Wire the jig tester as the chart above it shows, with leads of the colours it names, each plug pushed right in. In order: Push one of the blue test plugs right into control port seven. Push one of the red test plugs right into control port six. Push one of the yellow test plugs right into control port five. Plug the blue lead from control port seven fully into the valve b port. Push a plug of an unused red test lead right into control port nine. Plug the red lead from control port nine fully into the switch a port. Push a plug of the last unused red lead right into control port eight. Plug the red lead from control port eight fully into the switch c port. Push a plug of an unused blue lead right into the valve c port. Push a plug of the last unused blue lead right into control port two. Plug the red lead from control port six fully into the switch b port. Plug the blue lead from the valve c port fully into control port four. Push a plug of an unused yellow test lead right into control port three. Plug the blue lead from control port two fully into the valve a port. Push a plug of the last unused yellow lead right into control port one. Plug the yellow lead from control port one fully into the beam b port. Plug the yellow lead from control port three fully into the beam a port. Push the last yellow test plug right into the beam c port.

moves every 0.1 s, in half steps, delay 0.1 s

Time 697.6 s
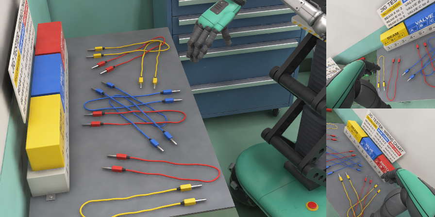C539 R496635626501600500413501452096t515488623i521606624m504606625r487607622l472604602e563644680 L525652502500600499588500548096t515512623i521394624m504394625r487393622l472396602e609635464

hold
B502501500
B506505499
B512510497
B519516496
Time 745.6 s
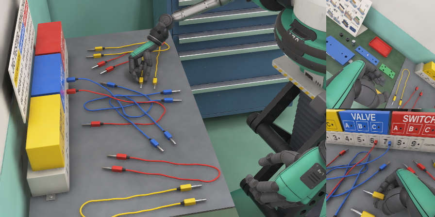C539 R471729582504582443400504498005t515532624i515560626m506544574r490540566l479539559e573661617 L538654395454557568558461572025t515474624i521433626m504433625r488432622l473431609e658606394

Rt500502500i500496499
Rt501509497i502491496m500500498r500500498l500500499
Rt502515495i503485494m500500497r500500497l500500497
Rt502518494i503483493l501500497
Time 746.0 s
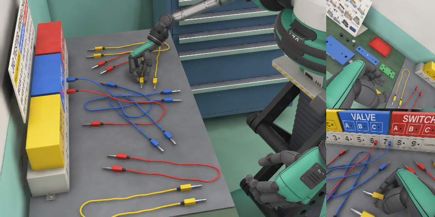C539 R471729582504582443400504498003t515533624i516557626m506544573r490540565l479539559e573661617 L538654395454557568558461572025t515474624i521433626m504433625r488432622l473431609e657606394

Rm500500497r500500497
Rm500500497r500500497l501501497
Rm500500497
Rm500500497r500500497
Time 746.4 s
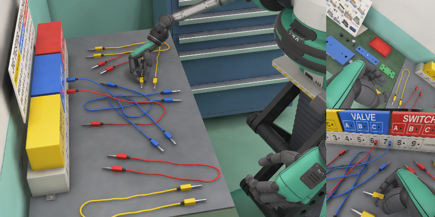C539 R471729582504582443400504498002t515533624i516557625m506544569r490540561l479540555e573661617 L538654395454557568558461572025t515474624i521433626m504433625r488432622l473431609e657606394

Rm500500497r500500497l500500498
R502488489500508500500
R506470472500518500500m500500497r500501498l500500498
R508462449500526502500e519464518
R510468432499528502500e527496500
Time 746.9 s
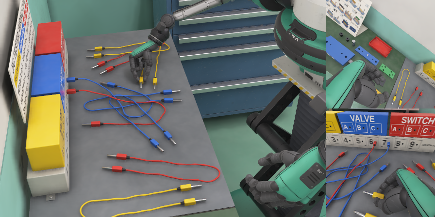C539 R471727579501582443400504504002t515534624i516557625m506544566r491540558l479540553e575659618 L538654395454557568558461572025t515474624i521433626m504433625r488432622l473431609e658606394

R510476421499530502500m500501498r499501499l500501499e540548470
R508484414500536500500e551598430
R504490404500542500500
R499492393500546502500t503517494m500500499r500501499l500501499
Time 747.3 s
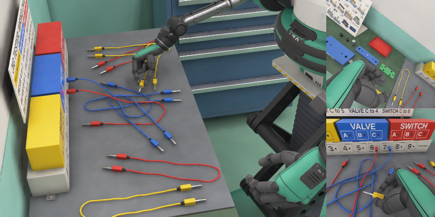C539 R473723565489582444403504525003t514534624i516557625m506545564r490541557l479541552e582666613 L538654395454557568558461572025t515474624i521433626m504433625r488432622l473431609e657606394

R490494389502548501500
R475492389502548501500e487596347
R459494391502548500500e449568375
R444494396500548500500e414546408
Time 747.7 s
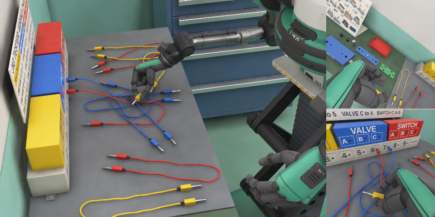C539 R469721540469582453419502558002t514534624i516557625m506545563r490542556l478542551e583692578 L538654395454557568558461572025t515474624i521433626m504433625r488432622l473431609e658606394

R428494408500548500500e386528427
R416490434502548500500e376514431
R408486467502546500500e375498442
R410486512502546500500e396488451
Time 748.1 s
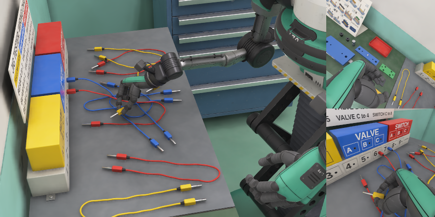C539 R456719526456583465440502580002t514534624i516557626m506545563r490542556l478542551e566696567 L538654395454557568558461572025t515474624i521433626m504433625r488432622l473431609e658606394

R423490554502548501500e423486463
R437498579502546500500e443486471
R445508587502546500500e451484477
R448514566500538500500e449480484
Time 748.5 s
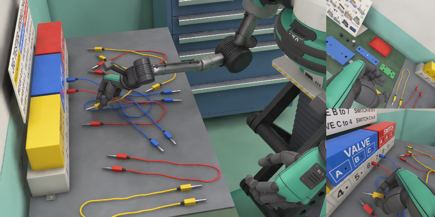C539 R440717534447583482469500595002t515534624i516557625m506545563r490542556l478542551e548693559 L538654395454557568558461572025t515474624i521433626m504433625r488432622l473431609e657606394

R450520533500524500500e449478486
R461518509502512500500e460482487
hold
hold
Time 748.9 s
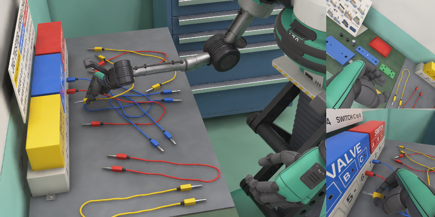C539 R429720544445583493488500599002t515534624i516557625m506545563r490542556l478542551e538689556 L538654395454557568558461572025t515474624i521433626m504433625r488432622l473431609e658606394

hold
hold
hold
R498500500
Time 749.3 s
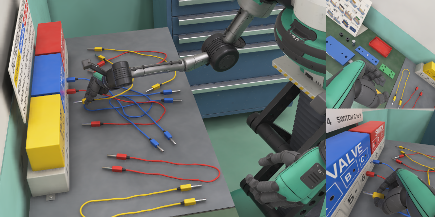C539 R429721544444583494489500599002t515534624i516557625m506545563r490542556l478542551e538689555 L538654395454557568558461572025t515474624i521433626m504433625r488432622l473431609e658606394

R496500499
R491500498498500500500
R489502497t504516495r500501500
R489502497
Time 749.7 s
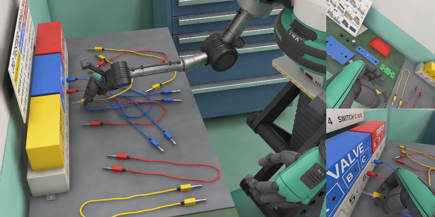C539 R428721544444583493489500599002t515534624i516557625m506545563r490542556l478542551e537689555 L538654395454557568558461572025t515474624i521433626m504433625r488432622l473431609e657606394

R491502496500498500500
R491498496
R489498497
R489500498
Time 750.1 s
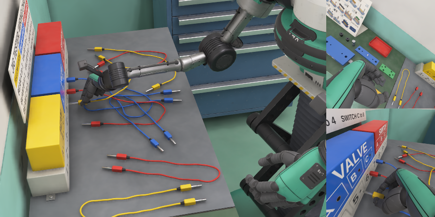C539 R426721543444583493488500599003t516534624i516557625m506545563r490543556l478542551e536688554 L538654395454557568558461572025t515474624i521433626m504433625r488432622l473431609e657606394

R491502498
R493500498
R493498498
R492498500
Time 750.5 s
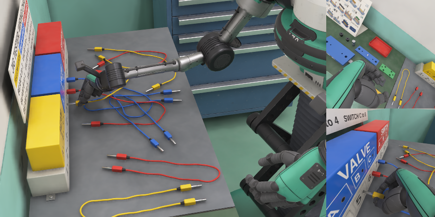C539 R424721543444583493488500599003t516534624i516557625m506545563r490543556l478542551e534687553 L538654395454557568558461572025t515474624i521433626m504433625r488432622l473431609e657606394

R492498500
R489500498
R489500498
R487500497
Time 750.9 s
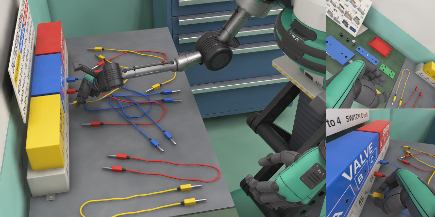C539 R422721542444583493488500599003t515534624i516557625m506545563r490543556l478542551e532686552 L538654395454557568558461572025t515474624i521433626m504433625r488432622l473431609e658606394

R487500499
R487498497
R489498497
hold
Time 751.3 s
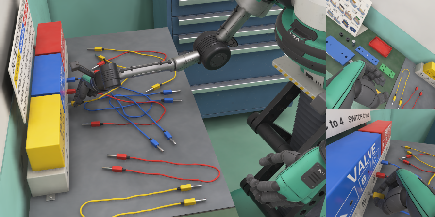C539 R420721542444583493488500599002t515534624i516557625m506545563r490543556l478542551e531685551 L538654395454557568558461572025t515474624i521433626m504433625r488432622l473431609e658606394

hold
hold
R500500500t502509497i501492497
R502500501t499500500i500499500
Rt500499500i500501500
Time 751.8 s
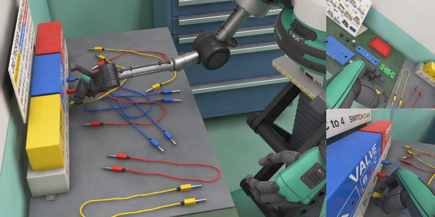C539 R420721542444583493488500599003t515534624i516557626m506545563r490543556l478542551e530684551 L538654395454557568558461572025t515474624i521433626m504433625r488432622l473431609e657606394

R504500501t500498500i500501500
R515500503500498500500t500498500i500501500
R523500503500496500500t500497500i500502500
R528500504500496500500i499503499
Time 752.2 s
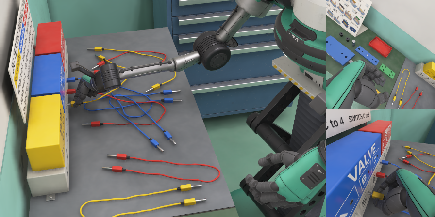C539 R421721542444583493487500599006t515532624i516560626m506545563r490543556l478542551e532685552 L538654395454557568558461572025t515474624i521433626m504433625r488432622l473431609e657606394

R525498502500496500500t500499500
R517500502
Ri500502500m500500502r500499502l500499501
Rm500499507r500500504l500498505
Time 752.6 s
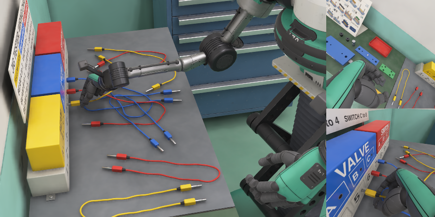C539 R426721543445583491485500599009t515530624i515563625m506545563r490543556l478542551e536688555 L538654395454557568558461572025t515474624i521433626m504433625r488432622l473431609e658606394

Rt500503500i500498500m500498511r500497510l501497509
Rt500504500i500496500
Rt500504500
Rt500504500i500496500
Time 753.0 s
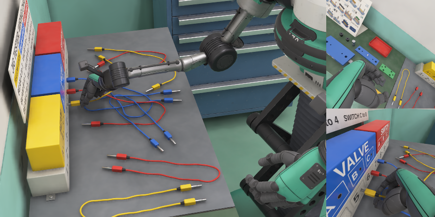C539 R426721543445583491485500599006t515532624i515562625m507543572r490540565l479539558e536688555 L538654395454557568558461572025t515474624i521433626m504433625r488432622l473431609e658606394

Rt500504500i500496500
Ri500496500
Rt500504500i500495500
Rt500504500i500495500
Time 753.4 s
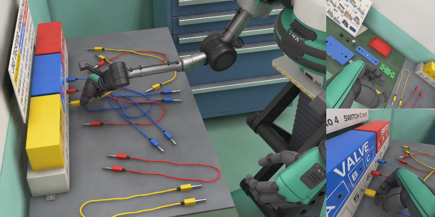C539 R426721543445583491485500599000t515537624i516557626m506543574r490540566l479539560e536688555 L538654395454557568558461572025t515474624i521433626m504433625r488432622l473431609e657606394

Rt500504500i500500499
Rt500501500i500499499
Rt501505498i502492498r500500499l500501499
Rt501507498i502490498m500500498r500500497l500501498
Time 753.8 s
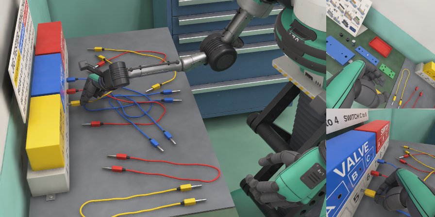C539 R426721543445583491485500599000t515539625i516557625m506543574r490540566l479539560e536688555 L538654395454557568558461572025t515474624i521433626m504433625r488432622l473431609e657606394

Rm500500497l500500497
R498500499m500500497r500500497l500500497
R494502499i501492497m500500497r500501498
R489500498i501491497r500501498l500501498
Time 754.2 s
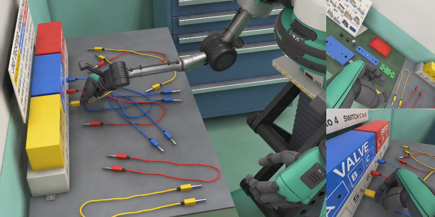C539 R426721543445583491485500599000t515540624i517554626m506543571r490540563l479539556e536688554 L538654395454557568558461572025t515474624i521433626m504433625r488432622l473431609e657606394

R487500497m500501498
R485502496
R481502496
R478502495
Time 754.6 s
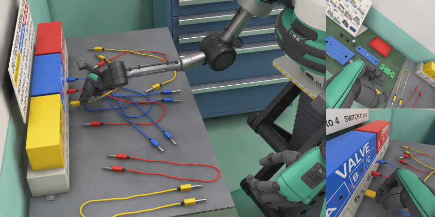C539 R425721543445583492485500599000t513540624i516553625m506544569r490541561l478540555e535687554 L539654395454557568558461572025t515474624i521433626m504433625r488432622l473431609e658606394

R476502494
R474502494
R471502493
R476502494
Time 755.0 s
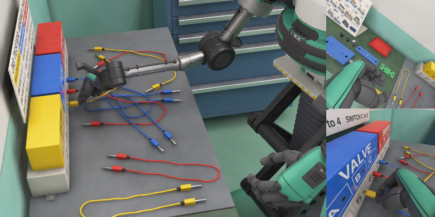C539 R424720542445583492485500599000t514540624i516553625m506544569r490541561l478540555e533686553 L539654395454557568558461572025t515474624i521433626m504433625r488432622l473431609e658606394

R478502495
hold
hold
hold
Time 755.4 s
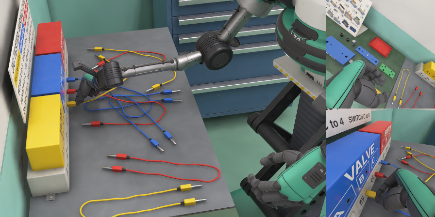C539 R422720542445583492486500599000t513540624i516553625m506544569r490541561l478540555e532686552 L539654395454557568558461572025t515474624i521433626m504433625r488432622l473431609e658606394

R496502499t502507498i501493498r500501499
R507500502500500500500t502502499i500498499m500499501r500500501l501500501
R509500502t501493500i499507500m500499504r500500502l500500502
R509498502t500487500i498514500m500500505r500499505l500500503
